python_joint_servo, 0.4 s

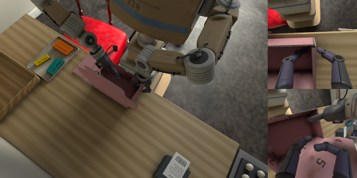R joints 74 26 -82 108 -55 -8 96, 360 5 131, 5 64 -76, 37 70 61, 4, tips 0 -9 150, 0 11 108. L joints 96 7 -118 106 -62 -3 94, 318 113 39, 0 0 -100, 7 100 0, 26, tips 0 22 146, 0 -21 146. Torso joints 514. Base. Camera 698 216 945, -37 -13 -92, -48 88 6
right.servo_j([1.299, 0.456, -1.429, 1.882, -0.955, -0.145, 1.679])
right.gripper.move(0.004)
right.move_thumb(0.000, -0.009, 0.150)
right.move_index(0.000, 0.011, 0.108)
left.servo_j([1.675, 0.118, -2.061, 1.858, -1.088, -0.057, 1.634])
left.gripper.move(0.026)
left.move_thumb(0.000, 0.022, 0.146)
left.move_index(0.000, -0.021, 0.146)
torso.move(0.514)
base.move(0.000, 0.000, 0.000)

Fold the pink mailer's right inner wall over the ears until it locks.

right.servo_j([1.243, 0.832, -1.329, 2.129, -0.999, -0.022, 1.978])
right.gripper.move(0.000)
right.move_thumb(0.000, 0.000, 0.146)
left.servo_j([1.816, 0.154, -1.985, 1.969, -1.127, 0.052, 1.659])
left.gripper.move(0.027)
torso.move(0.516)
